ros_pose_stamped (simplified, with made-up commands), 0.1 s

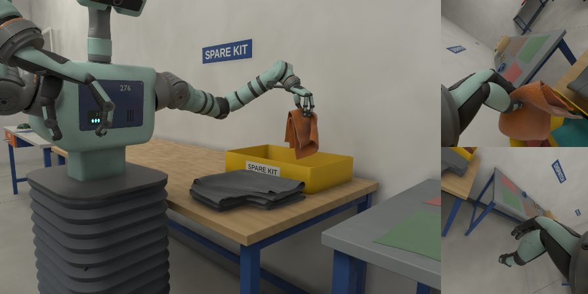R 463 -251 302, 6 7 -100, 64 76 9, 47, tips 13 10 105, 18 69 105, 4 69 105. L 333 628 280, 17 4 -98, -97 19 -16, 1, tips 8 -27 104, 18 -39 104, 3 -43 107. Base. Camera 909 -441 349, -67 72 -16, 73 68 0
right_pose: {position: {x: 0.4633, y: -0.2512, z: 0.3023}, orientation: {x: 0.342, y: 0.939, z: 0.041, w: 0.016}}
right_gripper: {position: 0.0468}
right_thumb: {thumb_x: 0.0129, thumb_y: 0.0096, thumb_z: 0.1049}
right_index: {index_x: 0.0177, index_y: 0.0688, index_z: 0.1052}
right_middle: {middle_x: 0.0036, middle_y: 0.0690, middle_z: 0.1050}
left_pose: {position: {x: 0.3326, y: 0.6284, z: 0.2800}, orientation: {x: -0.637, y: 0.766, z: -0.039, w: 0.078}}
left_gripper: {position: 0.0010}
left_thumb: {thumb_x: 0.0080, thumb_y: -0.0272, thumb_z: 0.1040}
left_index: {index_x: 0.0182, index_y: -0.0388, index_z: 0.1044}
left_middle: {middle_x: 0.0031, middle_y: -0.0429, middle_z: 0.1075}
base: {forward: 0.0000, left: 0.0000, turn_left: 0.000}

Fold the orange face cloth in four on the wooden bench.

right_pose: {position: {x: 0.4635, y: -0.2511, z: 0.3020}, orientation: {x: 0.342, y: 0.939, z: 0.042, w: 0.016}}
right_gripper: {position: 0.0467}
right_thumb: {thumb_x: 0.0130, thumb_y: 0.0094, thumb_z: 0.1049}
right_index: {index_x: 0.0177, index_y: 0.0690, index_z: 0.1053}
right_middle: {middle_x: 0.0036, middle_y: 0.0693, middle_z: 0.1053}
left_pose: {position: {x: 0.3576, y: 0.6050, z: 0.2801}, orientation: {x: -0.614, y: 0.785, z: -0.042, w: 0.072}}
left_gripper: {position: 0.0000}
left_thumb: {thumb_x: 0.0158, thumb_y: -0.0609, thumb_z: 0.0874}
left_index: {index_x: 0.0138, index_y: -0.0174, index_z: 0.0912}
left_middle: {middle_x: 0.0047, middle_y: -0.0272, middle_z: 0.0980}
base: {forward: 0.0001, left: 0.0000, turn_left: 0.000}
